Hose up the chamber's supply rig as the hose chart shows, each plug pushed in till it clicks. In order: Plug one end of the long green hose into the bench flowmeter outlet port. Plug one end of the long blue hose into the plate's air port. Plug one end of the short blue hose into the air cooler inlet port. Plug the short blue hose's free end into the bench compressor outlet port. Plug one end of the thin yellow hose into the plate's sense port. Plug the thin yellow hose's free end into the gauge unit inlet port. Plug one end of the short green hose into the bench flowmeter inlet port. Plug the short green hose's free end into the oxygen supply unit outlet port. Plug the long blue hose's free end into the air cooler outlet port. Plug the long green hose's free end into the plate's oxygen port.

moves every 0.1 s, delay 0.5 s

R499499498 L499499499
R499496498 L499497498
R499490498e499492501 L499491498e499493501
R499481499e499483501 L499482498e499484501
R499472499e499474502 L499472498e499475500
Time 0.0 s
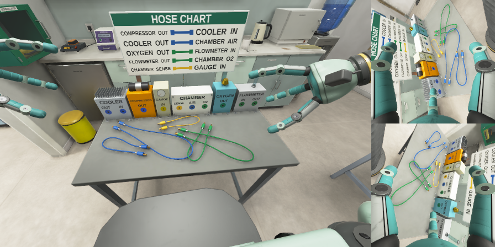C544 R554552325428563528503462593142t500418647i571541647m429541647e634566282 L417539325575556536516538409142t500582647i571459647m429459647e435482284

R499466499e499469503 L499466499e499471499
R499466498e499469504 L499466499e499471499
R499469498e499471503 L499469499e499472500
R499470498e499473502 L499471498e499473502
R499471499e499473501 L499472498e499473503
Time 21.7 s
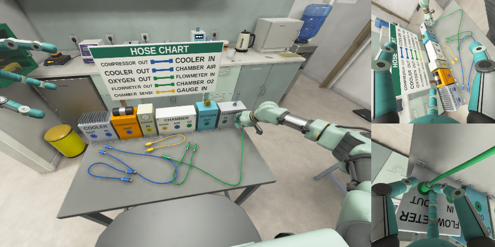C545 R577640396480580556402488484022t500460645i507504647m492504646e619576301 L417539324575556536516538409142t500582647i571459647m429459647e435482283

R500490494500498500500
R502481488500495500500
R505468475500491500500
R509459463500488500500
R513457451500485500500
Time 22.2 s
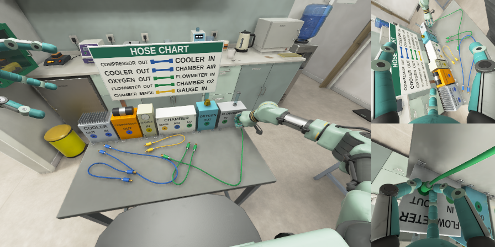C545 R577641396480580556402488484018t500466646i508504647m493504647e619576301 L417539324575556536516538409142t500582647i571459647m429459647e436482283

R517459444500484500500
R519462442500484500500
R520464444500485501500
R517467454500487501500
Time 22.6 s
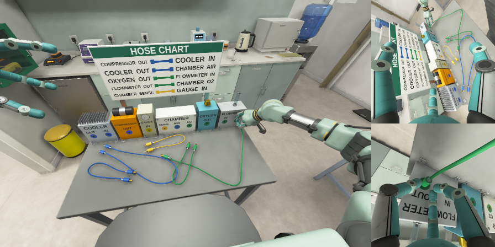C545 R578635392477580555403488478018t500466646i508504647m493504647e622574298 L417539324575556536516538409142t500582647i571459647m429459647e436482283

R513472467500489501500
R507480481
hold
hold
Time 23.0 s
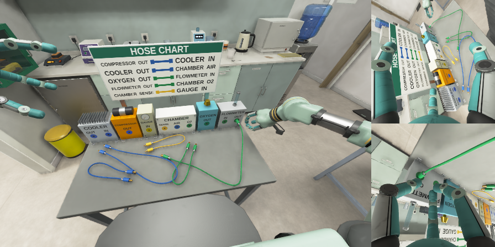C545 R583622375469580551408488462018t500466646i508504647m493504647e633565285 L417538324575556536515538409142t500582647i571459647m429459647e435482283

hold
hold
hold
hold
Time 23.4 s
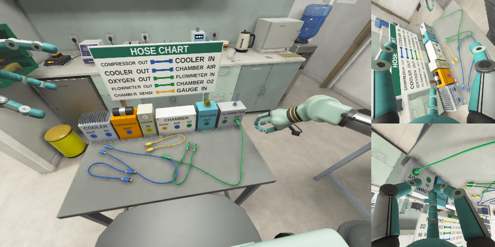C544 R588614365463580547413488452018t500466646i508504647m493504647e638559274 L416539325575556536516538409142t500582647i571459647m429459647e435482283

Lt500497499i498501499m502501499
Lt500491503i490506503m510506503
Lt500476507i480512506m520512506
Lt500475506i480512505m520512505
Lt500482503i480512503m520512503
Lt500491500i479512501m521512501
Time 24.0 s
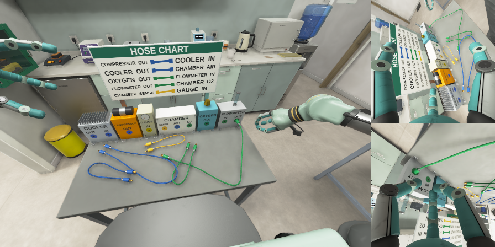C545 R588614365463580547413488452018t500466646i508504647m493504647e639558273 L416539324575556536516538409142t500582647i571459647m429459647e435482283

Lt500493499i480511499m520511499
Lt500493499i482510499m518510499
Lt500490497i484509498m516509498
Lt500489496i485508498m515508498
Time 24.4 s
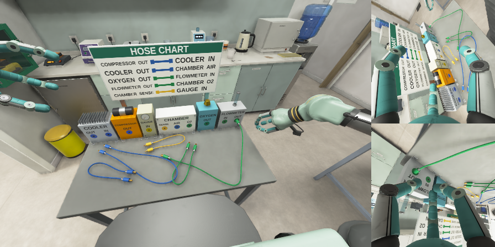C545 R588614365463580547413488452018t500466646i508504647m493504647e639558273 L417539324575556536516538409108t500561652i555469651m445469651e435482283

Lt500489495i486508497m514508497
Lt500492497i486508497m514508497
Li489507497m511507497
hold
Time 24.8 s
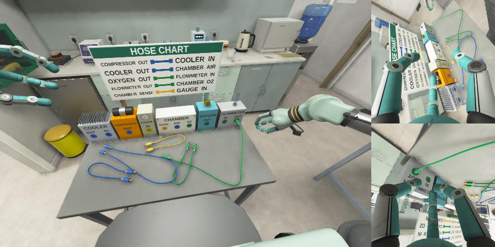C545 R588614365463580547413488452018t500466646i508504647m493504647e639558273 L417539324575556536516538409065t500549652i531482651m469482651e435482283

hold
Li498501499m502501499
L498499497
hold
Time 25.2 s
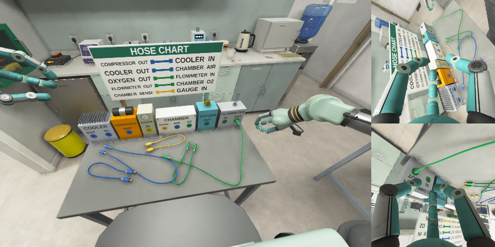C545 R588614365463580547413488452018t500466646i508504647m493504647e639558273 L417539324575556536516538409030t500536647i514491649m486491649e435482283

hold
hold
L497499498500499500500
L495500499
L492502500500497501500
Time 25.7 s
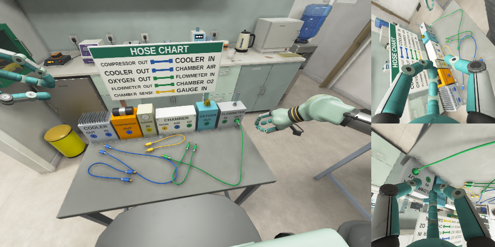C545 R588614365463580547413488452018t500466646i508504647m493504647e639558273 L416539324575556536516538409018t500534647i507496647m493496647e435482283

L489504501499496502500
L485506502499494502500e499510512
L481508502499492503500e498512515
L477509503499491504500e498515517
L474510503498490505500e497516518
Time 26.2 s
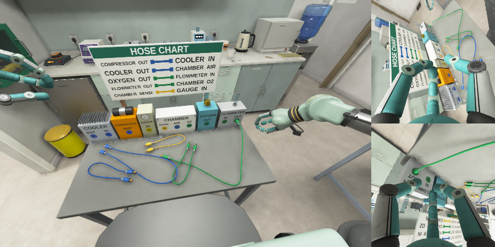C545 R588614365463580547413488452018t500466646i508504647m493504647e639558273 L416539324575556536516538409018t500534647i507496647m493496647e435482283

L471511503498489506500e497519519
L468512502498488507500e496521521
L465513502498487509500e496524522
L462513501497487510500e496527523
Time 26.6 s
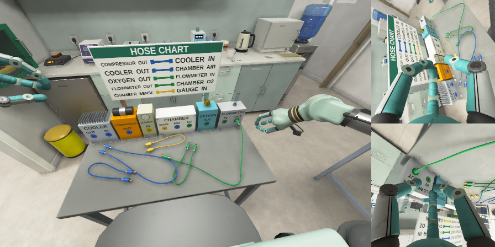C545 R588614365463580547413488452018t500466646i508504647m493504647e639559273 L411541325571558541521537410018t500534647i507496647m493496647e434484286

L460513501497487512500e496529524
L459512500497487514500e496532525
L458510500497487516500e497535525
L458508500497488517500e497538526
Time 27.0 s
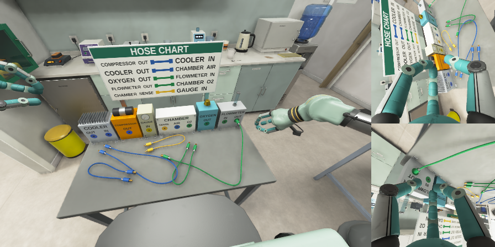C545 R588614365463580547413488452018t500466646i508504647m493504647e639559273 L402545327561563547530537412018t500534647i507496647m493496647e433489291

L459507500496489519500e498541525
L461505500496490521500e498544525
L462503502496492523500e499547524
L466500504495494524500e499550523
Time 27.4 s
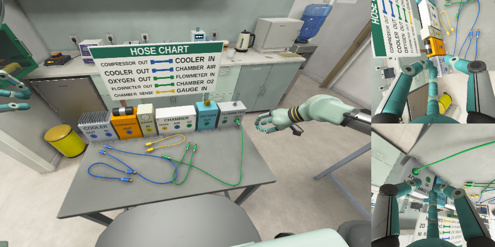C545 R588614365463580547413488452018t500466646i508504647m493504647e639558273 L391549328547571552536538415018t500534647i507496647m493496647e432498298

L470498507494496525500e500552521
L475496511494498526500e500554519
L481496515493501527500e502557517
L487495520493503528500e503561515
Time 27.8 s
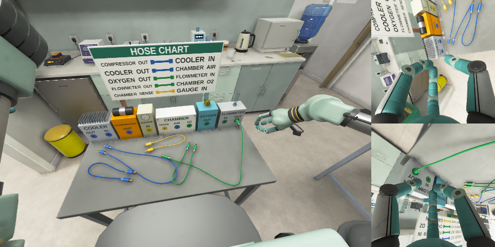C545 R588614365463580547413488452018t500466646i508504647m493504647e639558273 L375552328522582553539543418018t500534647i507496647m493496647e431509306

L493494525494503528500e503562512
L499493529497503527500e500562508
Re499500504 L505491533501502526500e500561505
L513491537505503524500e501560502
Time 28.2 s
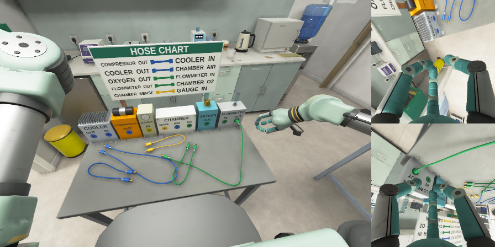C545 R588614365463580547413488452018t500466646i508504647m493504647e639558273 L365552331496588548530547417018t500534647i507496647m493496647e430525312

L523490542507505523500e501558499
L534496546507509521500e499561495
L546506549506512519500e499562492
L558514550504516517500e499560489
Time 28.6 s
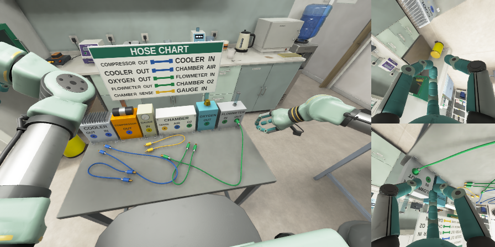C545 R588614365463580547413488452018t500466646i508504647m493504647e639558272 L362550339471585543512548413018t500534647i507496647m493496647e431543316

L567522549503519515500e499556487
L570522546502520513500e494549485
L566519542503518512500e487537486
L557512537503515510500e477523488
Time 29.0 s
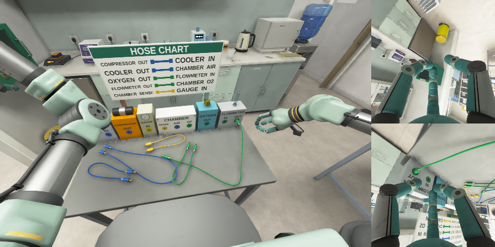C545 R588614365463580547413488452018t500466646i508504647m493504647e639558272 L369547353453573550494554416018t500534647i507496647m493496647e432562317

L548508533503513509500e470511490
L539509530502511508500e465502491
L533515526501509507500e463497491
L528524523499508505500e463496490
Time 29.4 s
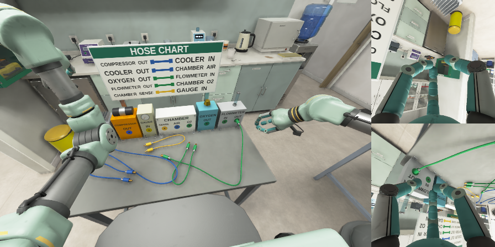C545 R588614365463580547413488452018t500466646i508504647m493504647e639558272 L387553367451564560472554420017t500534647i507496647m493496647e432580313

L523534518497506504500e463496489
L518543514495505503500e465496488
L512551509493504502500e466495488
L506557505491502501500e468496487
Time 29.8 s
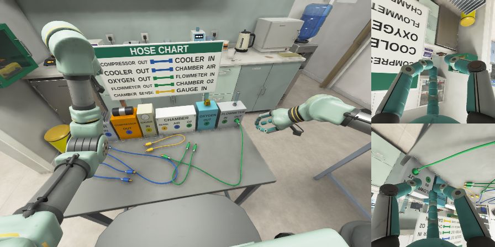C545 R588614365463580547413488452018t500466646i508504647m493504647e638558272 L406557381455556569453551428017t500534647i507496647m493496647e424586310

L499562500490501500500e470496487
L493564495489499500500e472496487
L488565491489497499500e474497487
L484565486488496499500e476497487
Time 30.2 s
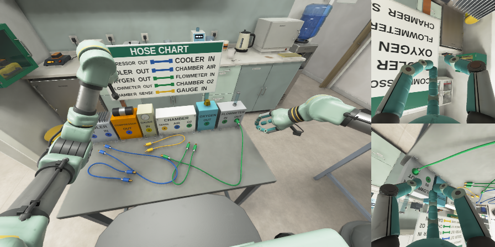C545 R588614365463580547413488452018t500466646i508504647m493504647e639558272 L415568387456556570446546430017t500534647i507496647m493496647e413586306

L481564483488495498500e477496487
L478561480489494498500e479497487
L475557477490493498500e480497487
L472558475489493498500i507500504e482499487
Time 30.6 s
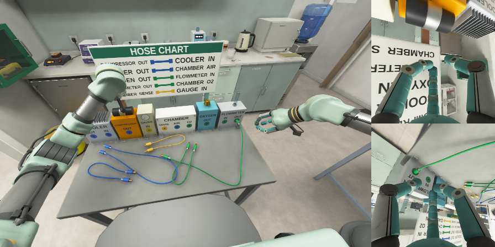C545 R588614365463580547413488452018t500466646i508504647m493504647e639558272 L415589388456563564445537425017t500534647i507496647m493496647e403585302

L469565475488492498500i516500507m512508495e484502487
L465571476486492497500i519499508m519520493e486504487
L494505505499500499500i508498504e502501501 B500500500
L495503510498501499500i509501503e506502504
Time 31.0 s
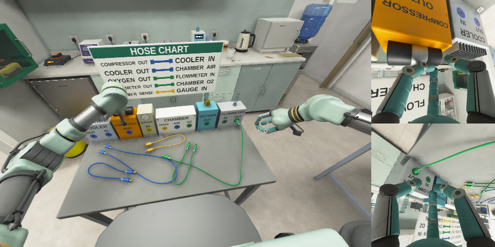C544 R588614365463580547413488452018t500466646i508504647m493504647e638558273 L409607383453570554450529419018t500534647i499496642m487495649e395584298

R492500507 Le511501509
Lm523529493
L495511499494498499500
hold
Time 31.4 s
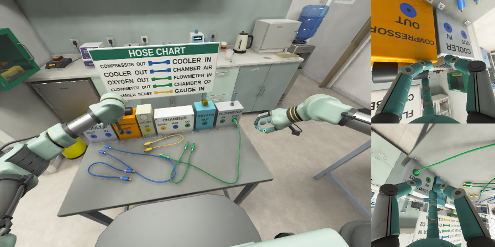C544 R586614367462579548413487452018t500466646i508504647m493504647e634559278 L402614378450570551454529416048t500534647i505492646m471456650e385582297

L496508495
L496501489m516522494
L497496475494498498500m516519495
L496493460492497498500m516518495
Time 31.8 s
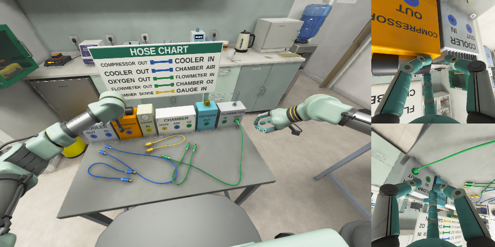C544 R587614365463580547413488452018t500466646i508504647m493504647e638558274 L406610379451568555452532418039t500534647i516498649m481473651e388581294

L495499448491495498500m515517496
L492505448492495499500m506503498
L487521457492494499500
L481535470491494499500
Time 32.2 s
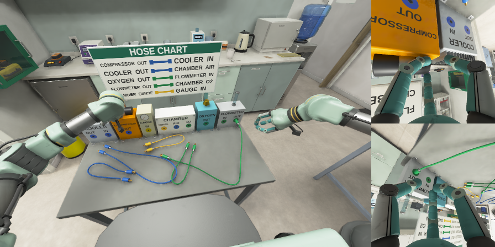C544 R587614365463580547413487452018t500466646i508504647m493504647e637558274 L405610378451568554453531417040t500534647i515496650m480472652e388581294

L476545485491494498500
L473550497491494498500
L473551506492495498500
L476551513492495498500
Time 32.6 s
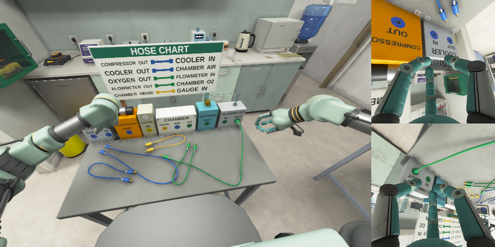C545 R588614364463580547413488452018t500466646i508504647m493504647e639558272 L405612362450574545457524413026t500534647i515496650m495487648e384580289

L481546515493495499500
L486539516494496499500
L491527512
hold
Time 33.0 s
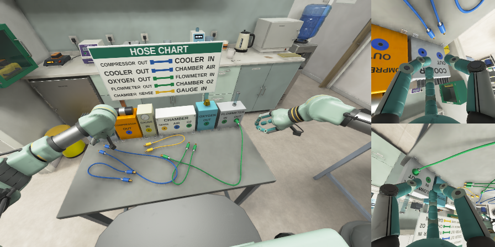C545 R588614365463580547413487452018t500466646i508504647m493504647e639558273 L398624357449578535463517409026t500534647i515496650m495487648e381584284

L498505502
hold
hold
hold
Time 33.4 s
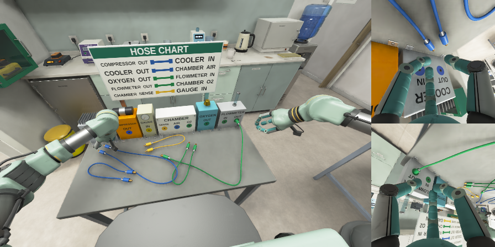C545 R588614365463580547413488452018t500466646i508504647m493504647e639558272 L391641362448582524469508405026t500534647i515496650m495487648e385590286

hold
hold
L500498499
L500498499
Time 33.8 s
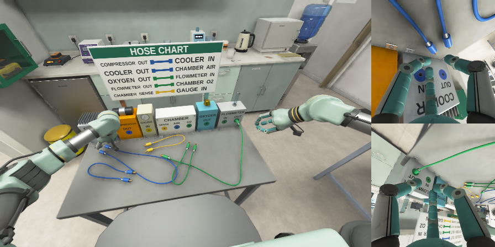C545 R588614365463580547413488452018t500466646i508504647m493504647e639558272 L390644363448582524469508405026t500534647i515496650m495487648e387591287

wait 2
Li502499500m500503499
Li494500498m500510498
Li492501498m499509499
Li492501498m499505500
Li496501498m499501500
Li498500499
hold
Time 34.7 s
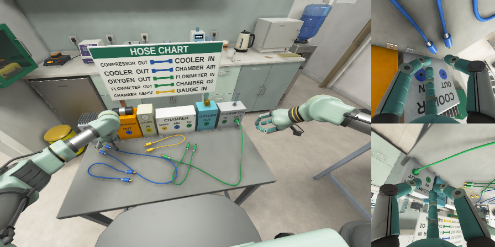C545 R588614365463580547413488452018t500466646i508504647m493504647e639558272 L391643363448582524469508405026t500534647i515495650m495487648e387591287

hold
hold
hold
hold
L504504499501501500500
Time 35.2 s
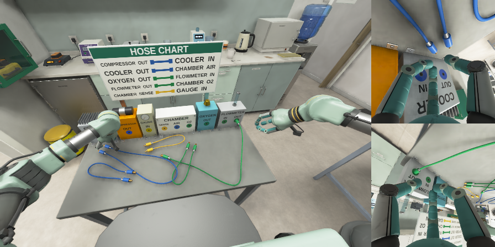C545 R588614365463580547413488452018t500466646i508504647m493504647e639558272 L391643363448582524469508405018t500534647i508496647m493496647e387591287

L508509500502502500500
L509519500504503501500
L506525499504503501500
L503526498504502501500
L500520498
L500512498
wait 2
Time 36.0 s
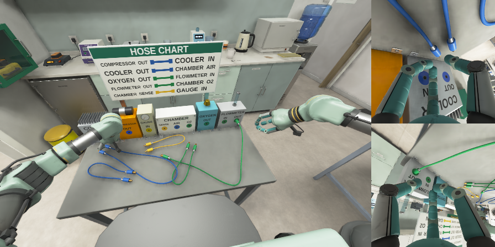C545 R588614365463580547413488452018t500466646i508504647m493504647e639558272 L393647364448581527467510406018t500534647i508496647m493496647e388593287

hold
hold
Lt500494500i496502500m504502500
hold
